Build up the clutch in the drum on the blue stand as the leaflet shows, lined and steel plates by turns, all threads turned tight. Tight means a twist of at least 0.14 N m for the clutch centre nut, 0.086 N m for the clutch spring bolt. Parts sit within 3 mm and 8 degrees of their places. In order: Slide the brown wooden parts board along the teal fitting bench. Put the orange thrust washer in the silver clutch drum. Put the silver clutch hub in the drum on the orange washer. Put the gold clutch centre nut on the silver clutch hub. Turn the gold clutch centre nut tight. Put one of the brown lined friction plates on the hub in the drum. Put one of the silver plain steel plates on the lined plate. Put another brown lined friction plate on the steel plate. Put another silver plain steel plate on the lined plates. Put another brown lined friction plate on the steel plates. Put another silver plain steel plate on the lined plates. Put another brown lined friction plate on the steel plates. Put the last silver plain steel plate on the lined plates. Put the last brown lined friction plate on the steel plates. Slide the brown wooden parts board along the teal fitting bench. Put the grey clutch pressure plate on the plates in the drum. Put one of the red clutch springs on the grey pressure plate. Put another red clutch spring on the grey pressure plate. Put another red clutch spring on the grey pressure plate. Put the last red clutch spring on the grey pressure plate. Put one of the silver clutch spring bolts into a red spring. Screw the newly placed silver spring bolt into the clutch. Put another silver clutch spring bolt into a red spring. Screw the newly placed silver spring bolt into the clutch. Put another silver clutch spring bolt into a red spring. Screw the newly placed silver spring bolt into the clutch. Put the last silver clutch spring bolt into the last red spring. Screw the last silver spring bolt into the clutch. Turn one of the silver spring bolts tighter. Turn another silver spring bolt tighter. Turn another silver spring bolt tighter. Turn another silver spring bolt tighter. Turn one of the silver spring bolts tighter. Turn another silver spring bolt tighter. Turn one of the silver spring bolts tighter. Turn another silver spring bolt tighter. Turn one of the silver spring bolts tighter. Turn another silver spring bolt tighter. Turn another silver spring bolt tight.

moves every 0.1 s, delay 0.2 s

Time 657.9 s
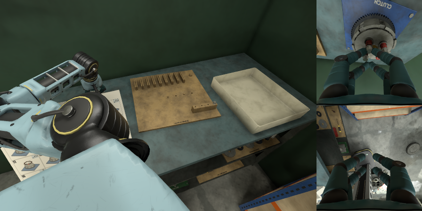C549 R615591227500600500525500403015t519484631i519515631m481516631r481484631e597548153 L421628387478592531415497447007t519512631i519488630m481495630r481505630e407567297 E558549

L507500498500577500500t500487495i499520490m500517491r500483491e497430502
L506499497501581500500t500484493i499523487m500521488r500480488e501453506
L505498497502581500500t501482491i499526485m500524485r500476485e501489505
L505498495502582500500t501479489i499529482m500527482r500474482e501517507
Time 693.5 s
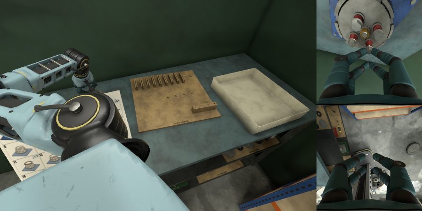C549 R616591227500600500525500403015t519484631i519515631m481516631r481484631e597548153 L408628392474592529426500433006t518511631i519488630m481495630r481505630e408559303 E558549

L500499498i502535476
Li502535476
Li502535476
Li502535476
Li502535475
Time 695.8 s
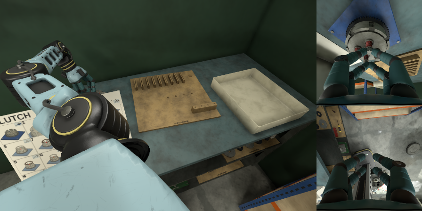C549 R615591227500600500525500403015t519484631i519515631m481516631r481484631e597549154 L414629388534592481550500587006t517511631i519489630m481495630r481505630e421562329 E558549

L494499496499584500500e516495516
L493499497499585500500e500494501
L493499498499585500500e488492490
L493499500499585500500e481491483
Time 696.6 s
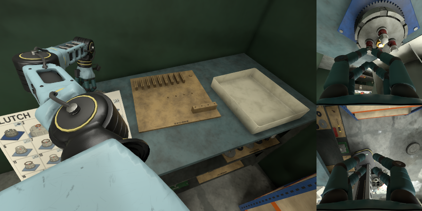C549 R616591227500600500525500403015t519484631i519515631m481516631r481484631e597548153 L408629387474592471575500433006t518511630i519489630m481495630r481505630e421557329 E558549

L499499503500556500500t500495499i500508497m500507497r500493497
L500499501500534500500t500501500i500499500m500499500r500501500
L500499500500517500500t500504500i500497500m500497500r500503500
L500500499t500506500i500496500m500494500r500506500
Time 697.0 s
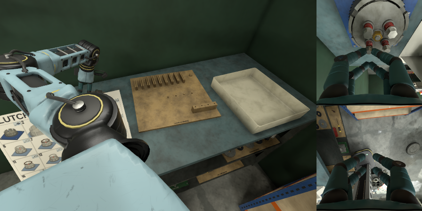C549 R616591227500600500525500403015t519484631i519515631m481516631r481484631e597548154 L407628389461592493518500402009t518511631i519487631m481494630r481506630e415554321 E558549

Lt500508500i500493500m500490500r500510500
Lt501504500i500493500m500491501r500510501
Li500498500m500493501
Li500501500m500496501
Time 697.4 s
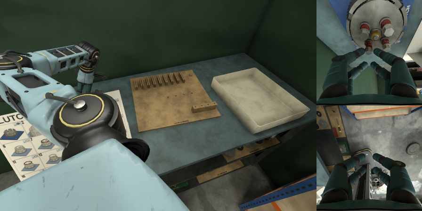C549 R615591227500600500525500403015t519484631i519515631m481516631r481484631e597548153 L407628389461592495511500401022t518519631i519480631m481486630r481514630e414554320 E558549

hold
hold
L500499498500485500500r500501500
L500499496500461500500e513507518
L501499495500438500500e521511527
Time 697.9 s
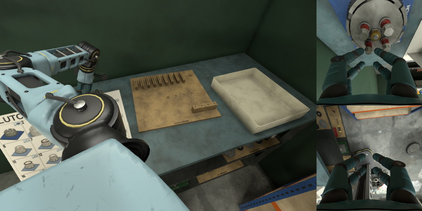C549 R616591227500600500525500403015t519484631i519515631m481516631r481484631e597548153 L407628389461592495512500401021t519518631i519481631m481482631r481518631e415554320 E558549

L503499494500425500500
L505499494500420500500
L506498495500418500500
L507497496500417500500e524508523
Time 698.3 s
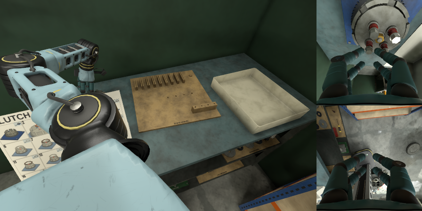C549 R616591227500600500525500403015t519484631i519515631m481516631r481484631e597548153 L408629387472592473567499426021t519518631i519481631m481482631r481518631e421557329 E558549

L507497498500417501500e520511516
L508497500500417501500
L507498501500417500500
L507499503500417500500
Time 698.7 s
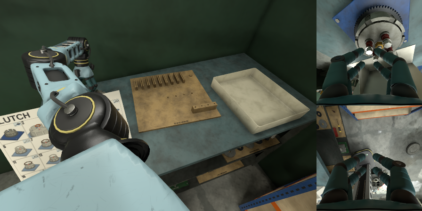C549 R615591226500600500525500403015t519484631i519515631m481516631r481484631e597548153 L411628386503592461600499505021t519518631i519481631m481482631r481518631e428560335 E558549

L505499503500417500500
L503499505500417500500e463506456
L502498505500417499500e461508445
L500497506501417499500e463507440
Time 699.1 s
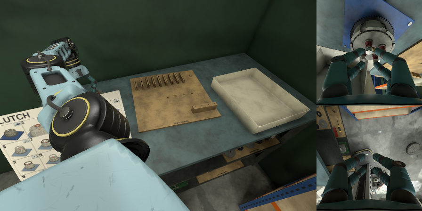C549 R615591226500600500525500403015t519484631i519515631m481516631r481484631e597548153 L414629387531592477559500581021t519518631i519481631m481482631r481518631e421562327 E558549

L499497507501416499500e468504438
L497496506501416499500e473497441
L496496506502416499500e479491447
L495496504502417499500e484482456
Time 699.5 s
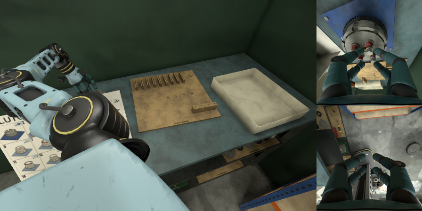C549 R616591227500600500525500403015t519484631i519515631m481516631r481484631e597548153 L414629390536593509475500597021t519518631i519481631m481482631r481518631e411563310 E558549

L495496504502417499500e489472472
Re500501500 L495497502502417499500e495454490
L495498501502417499500m500502500r500499500e501450507
L495499498502417499500t500496500i500504500m500505500r500496500e506458519
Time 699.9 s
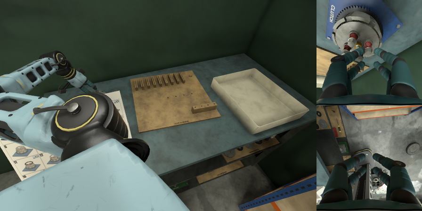C549 R616592227500600500525500403015t519484631i519515631m481516631r481484631e597549154 L411629393514593534409499541021t519518631i519481631m481482631r481518631e406556300 E558549

L495500497502418499500m500505500e509475525
L495499497502432500500t500496500m500505500r500496500e509489525
L496499498503456500500t500496500i500504500m500505500r500496500
L499499499502493500500t500496500i500504500r500496500
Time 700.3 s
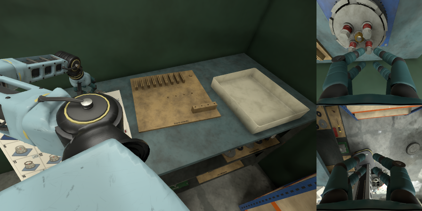C549 R615591227500600500525500403015t519484631i519515631m481516631r481484631e597549154 L409628392480593532414499448014t519515631i519485631m481486631r481515631e408546306 E558549

L502499500501530500500t500496500i500504500r500496500
L505499500500558500500t500499500i500501500m500502499r500499500e493505480
L506499501500574500500t500491496i500515494m500515493r500486494e492516477
L506499500501580500500t500483492i500526486m500525486r500477487e493529481
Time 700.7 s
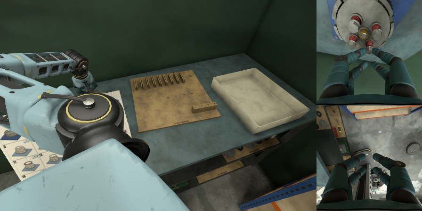C549 R616591227500600500525500403015t519484631i519515631m481516631r481484631e597549153 L409628392480592533413499450010t519513631i519486631m481490631r481511631e408545305 E558549

L506499500502583500500t500483491i500526485m500524486r500477486e497539489
L506499499502584499500i500524487m500519489r500481489e502540503
L507499497502584499500t499486493i500522488m500518490r500482490e507535519
L507499496501584498500t499488495i500522489m500517491r500483491e514527533
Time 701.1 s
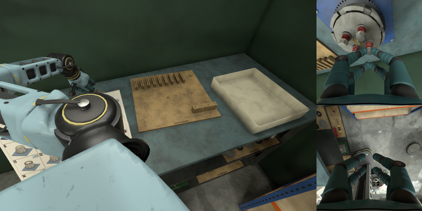C549 R616591227500600500525500403015t519484631i519515631m481516631r481484631e597548154 L411629393511593536405499531005t519510630i519488630m481496629r481506629e407555301 E558549

L507498495501584498500i500523488m500517490e519517547
L506498494501584499500e525511554
L505498493501585499500
L503498492500585499500i500520490
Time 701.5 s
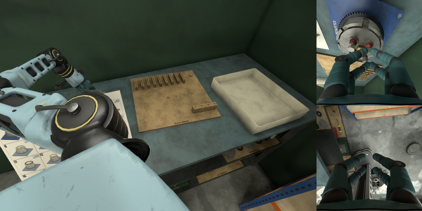C549 R616591227501600500525500403015t519484631i519515631m481516631r481484631e597549154 L413629391536592514464500593004t519510630i519490630m481496629r481507629e412562312 E558549

L502498491499584499500i500519490m500516491r500484491
L500498491499584500500t500488495i500518491r500484492
L498498492499584500500m500515492
L497497492499584500500
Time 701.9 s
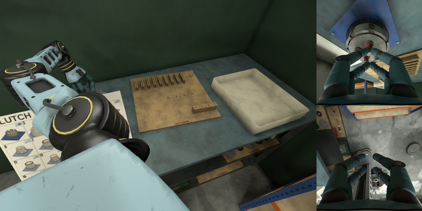C549 R616591226501600500525500403015t519484631i519515631m481516631r481484631e597549153 L413629387532592478559499580004t519510630i519490630m481496629r481507629e424561330 E558549

L495498493499584501500e506494508
L494498494498584501500e494494496
L493498495498584501500e484494485
L492498497499584501500t499490496i500518491r500485492
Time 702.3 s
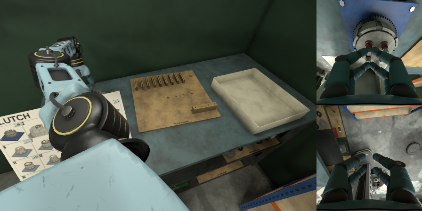C549 R616591226500600500525500403015t519484631i519515631m481516631r481484631e597549152 L411629386502593462600499504004t519510630i519489630m481496629r481507629e427559334 E558549

L492498499499584501500m500514492r500486492
L493498500499583501500i501518492m500514493r500486493e474489470
L493498502499581501500t499491496i501516492m500513493r500487493e475489469
L494498502499566501500t500496498i500508497m500506497r500494497e479492471
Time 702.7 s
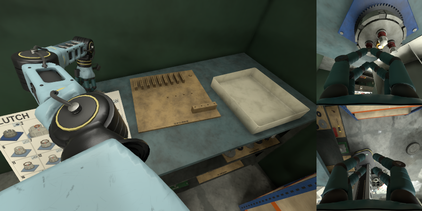C549 R615591226500600500525500403015t519484631i519515631m481516631r481484631e596548152 L408629387474592472574500433004t519510630i519489630m481496629r481507629e420556327 E558549

L495498501499544501500t500501500i500499500m500499500r500501500
L495498500500523501500t500502500i500498500m500498500r500502500
Lt500504500i500496500m500496500r500504500
Lt499506500i500494499m500491500r500507500
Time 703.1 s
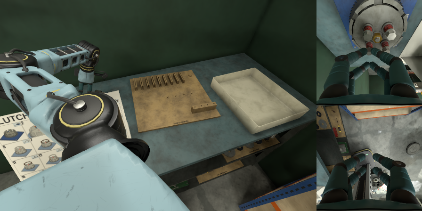C549 R615591226500600500525500403015t519484631i519515631m481516631r481484631e596549153 L407628389462592493516500401007t520511630i519488631m481495629r481508629e414554321 E558549

Lt499507500i500494500m500490501r500508501
Lm500491501
Lt500502501i500499501r500505502
Lm500496501r500503501
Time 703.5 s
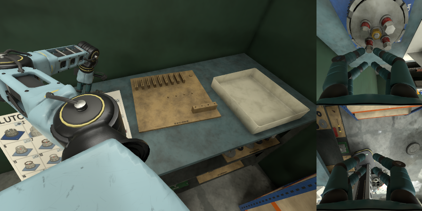C549 R616591227501600500525500403015t519484631i519515631m481516631r481484631e597549153 L407628389461592495511500401020t519518630i519481630m481487630r481515630e415554320 E558549

hold
L500499498500495500500t500499500
L501500496500473500500
L502500494500449500500e517509524
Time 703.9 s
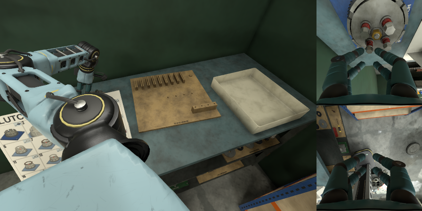C549 R616591227500600500525500403015t519484631i519515631m481516631r481484631e597549153 L407628389461592495512500401022t519519631i519481631m481482631r481518631e415554320 E558549

L503500493500431500500e523512531
L505499493500422500500
L506499494500419500500
L507498495500418500500
